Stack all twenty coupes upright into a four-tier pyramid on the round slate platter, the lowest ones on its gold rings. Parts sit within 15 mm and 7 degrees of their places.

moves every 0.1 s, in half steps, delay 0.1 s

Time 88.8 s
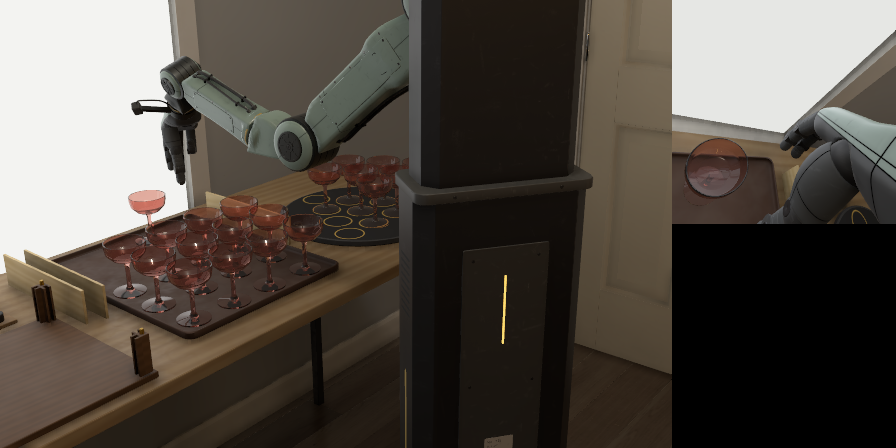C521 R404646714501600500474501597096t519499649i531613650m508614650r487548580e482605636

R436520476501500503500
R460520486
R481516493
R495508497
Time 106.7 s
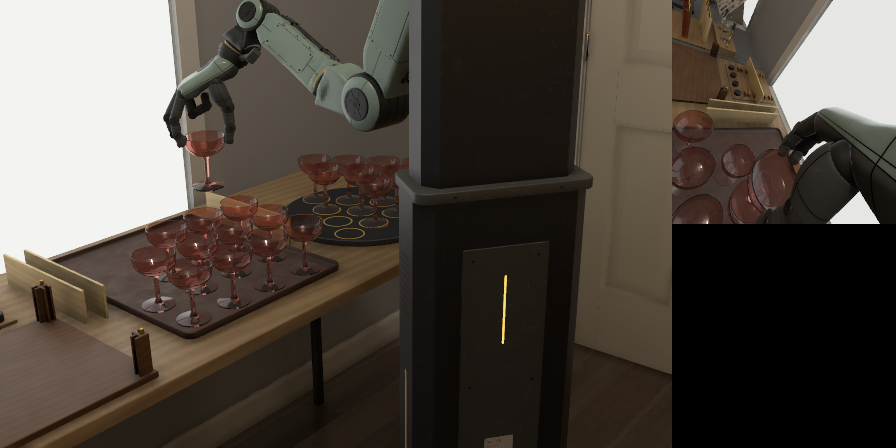C521 R435615673499600500400499492075t520507649i531601650m508601650r487551567e518587619

R581518567499492497500
R579516566498494499500
R579516566500494500500
R579518566501492498500
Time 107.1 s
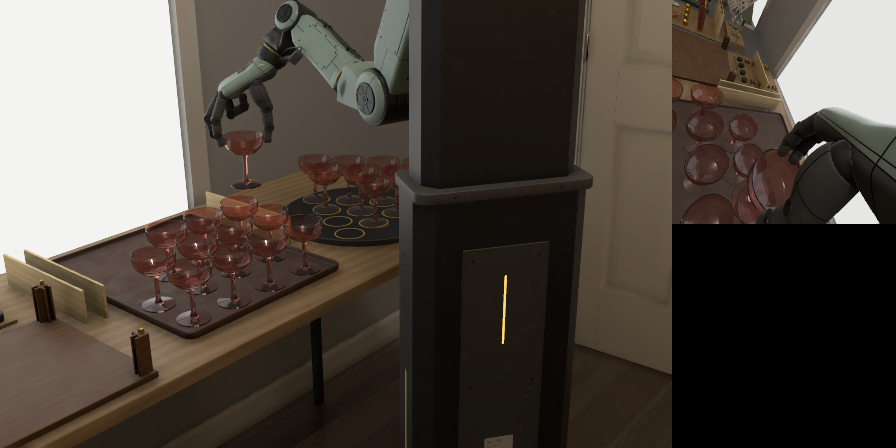C521 R453619688499600499401499486075t520507649i531601650m508601650r487551567e524586625

R579520566501492498500
R578524565501492498500
R576532564501492498500
R575540562501492498500
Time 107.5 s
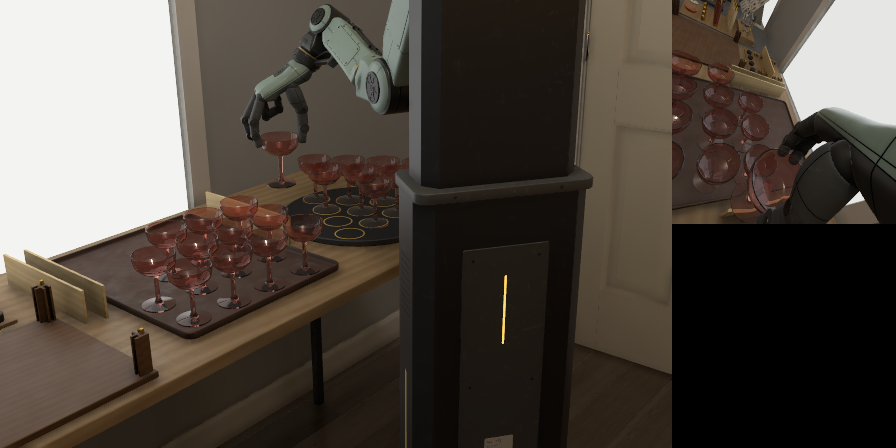C521 R470625703499600500402499480075t520507649i531601650m508601650r487551567e529583634

R572546558501492498500
R568550557501494498500
R565554555501494498500
R560554550503492499500
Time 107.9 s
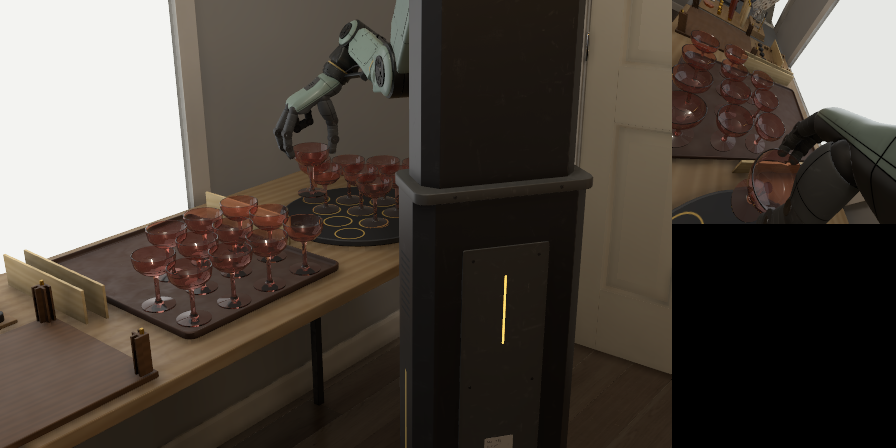C521 R488637718500600499404499473075t520507649i531601650m508601650r487551567e534577647

R549548541503494499500
R537540530501496498500t502513500i498493500
R523528517501496498500
R511518510
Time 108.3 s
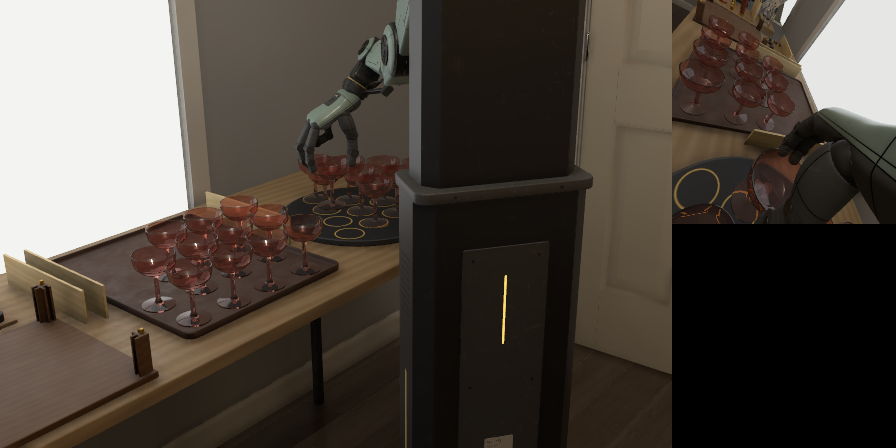C521 R497647725500600499405499469075t520507649i530601650m508600650r487551567e536570657

R503508504
hold
R501498498t499513500m501494500
hold
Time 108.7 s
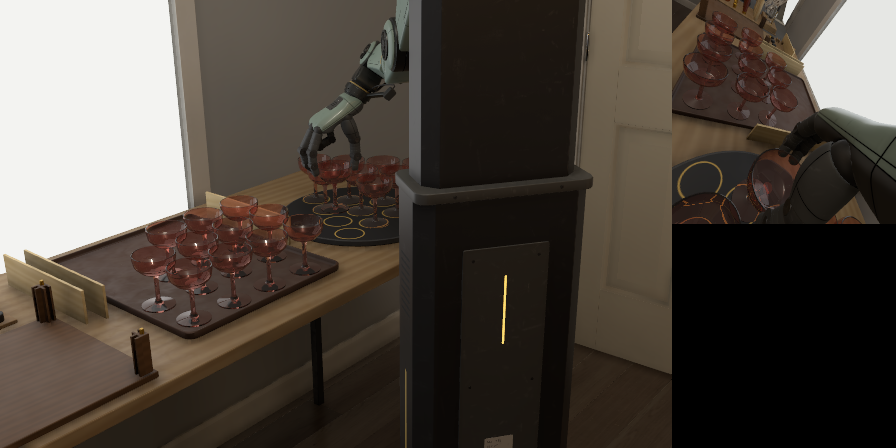C521 R497648725500600500405500469075t521507649i530601650m508600650r487551567e536569657

R500502500
R500516500
R498528499
R498528499
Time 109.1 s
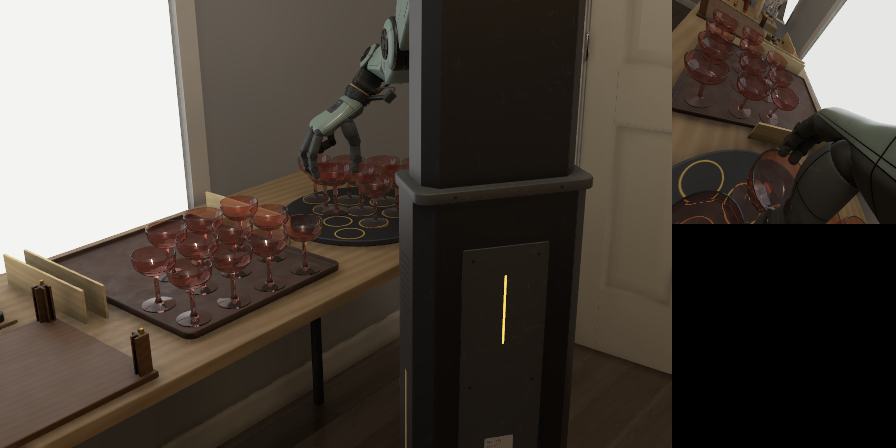C521 R497651725500600500405500469075t520507649i530601650m508601650r487551567e536569658

R499522502
R500518500
R500512500
hold
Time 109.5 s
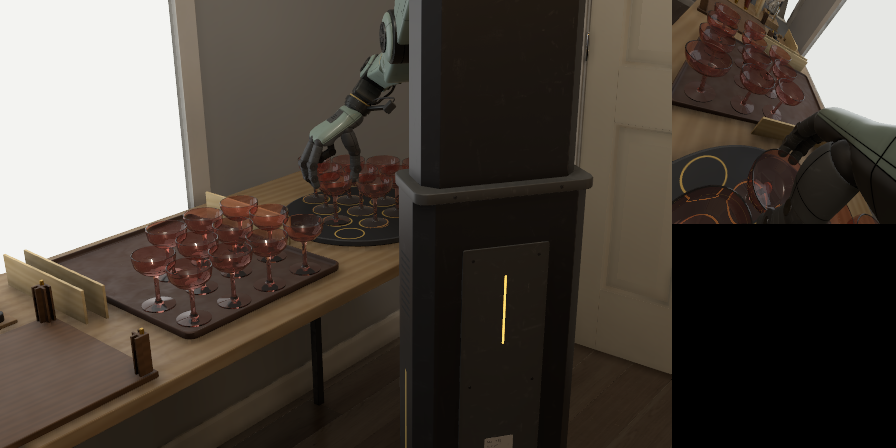C521 R497656725500600500405500469075t520507649i530601650m508601650r487551567e536566661

hold
hold
R500502500t500506500i500497500m500497500
Rt500501500i500499500m500499500
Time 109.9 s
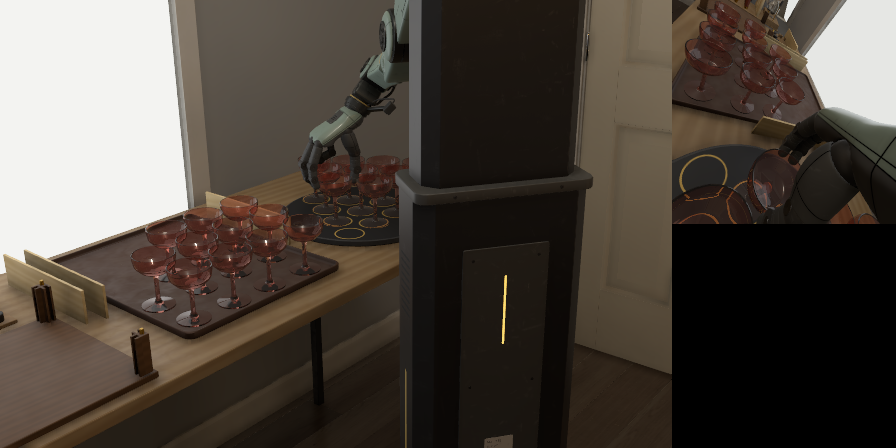C521 R497656725500600500405500469075t520507649i530601650m508601650r487551567e536565661

Rt500499500i500501500m500501500
R501500498
R503498499t500499500i500502500m500502500
R504496502m500502500
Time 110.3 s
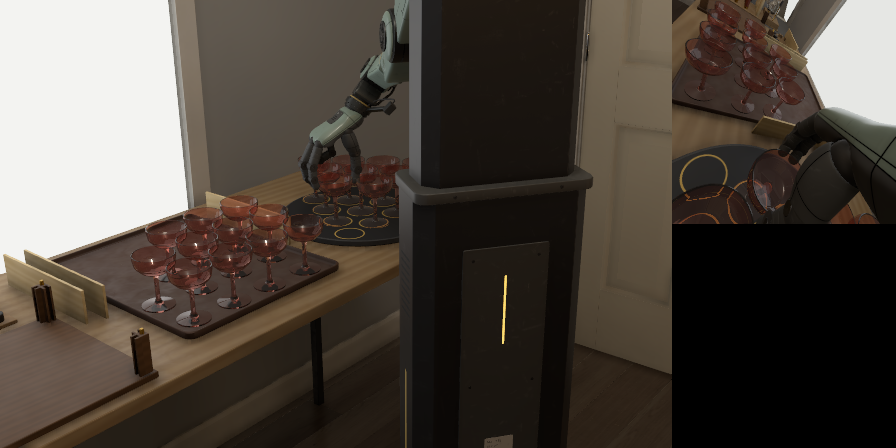C521 R497656725500600500405500469078t519504649i530602650m508602650r487551567e536565661

R504496502t500498500i500503500m500503500
R504496502
Rt500499500
Rt500501500
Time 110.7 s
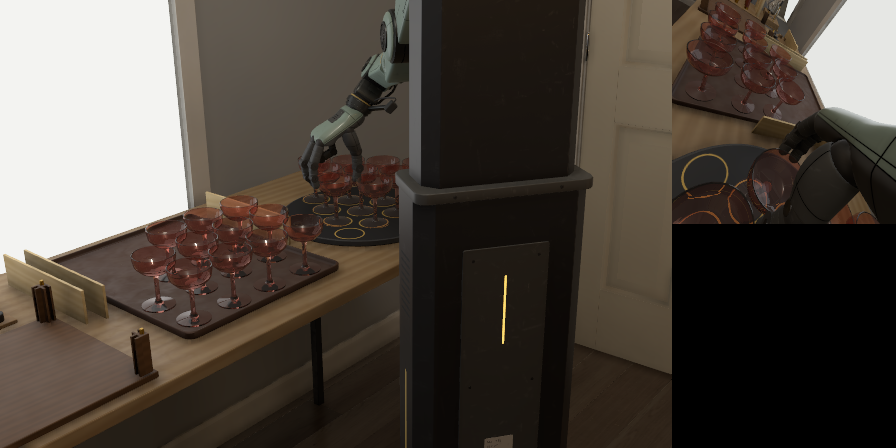C521 R498655725500600500405500469083t520503649i530605650m508605650r487551567e536566661

hold
hold
R500486500t500501500
R498470499t500502500
R495452496
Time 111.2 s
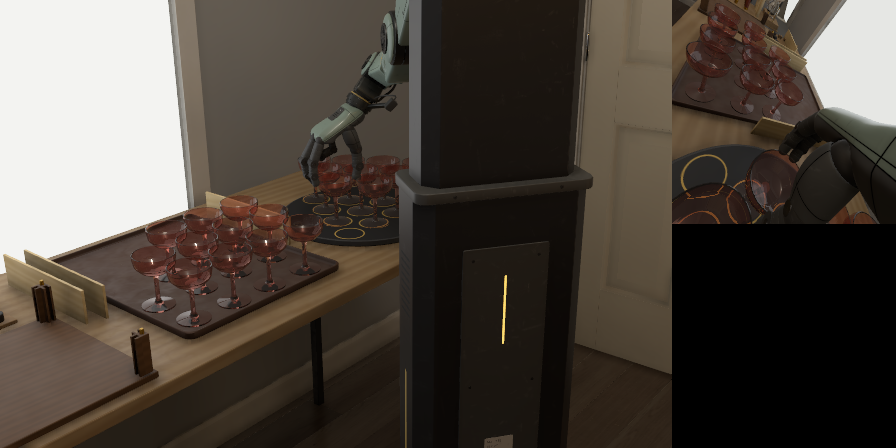C521 R498653726500600500405500469082t520504649i530605650m508605650r487551567e536566660

R492440489500502500500t500501500i500502500m500502500r500499503
R476442480500506500500t500496500i500506500m500507500r500499506
R458452467499508502500t500494500i500508500m500508500r500499506
R439472451499508502500r500499507
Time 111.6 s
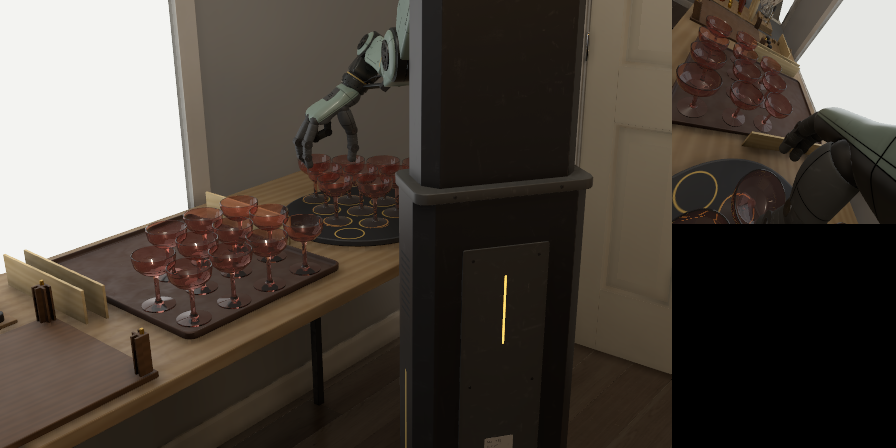C521 R493640721500600501404500473089t520502649i530611650m509611650r487550572e535575650

R424490440500508500500r500499506
R418500435498508499500r500499506
R417502437499510502500
R417506437499510502500r500499502
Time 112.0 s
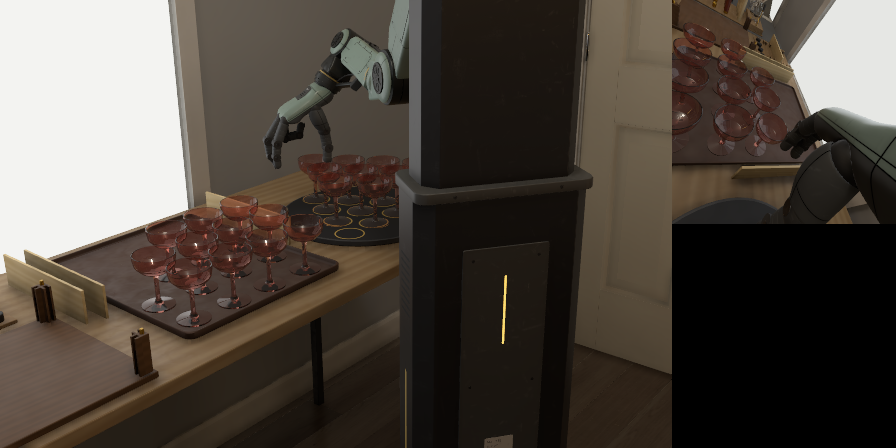C521 R478639709500600501402500478095t520499649i530613650m509613650r487549579e532581640

R418510435499508502500
R420510436499508502500
R420510436499510502500
R419510437500510500500
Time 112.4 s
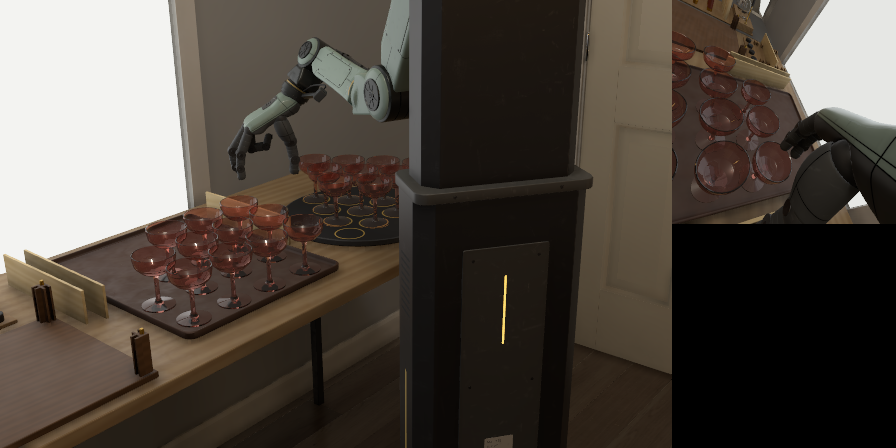C521 R459641695500600500401500486095t520499649i530613650m509613650r487548580e528585629

R419510437500508500500
R420510436501508503500
R419510437501508503500
R420512436499508502500
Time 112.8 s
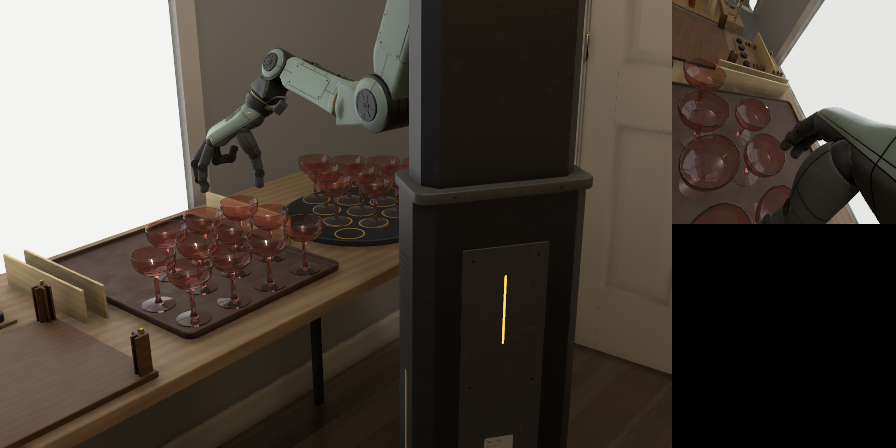C521 R441643681500600501400501492095t520499649i530613650m509613650r487548580e524588621

R420510436499510502500
R421510438499510502500
R421512438501508503500
R431516445501508503500
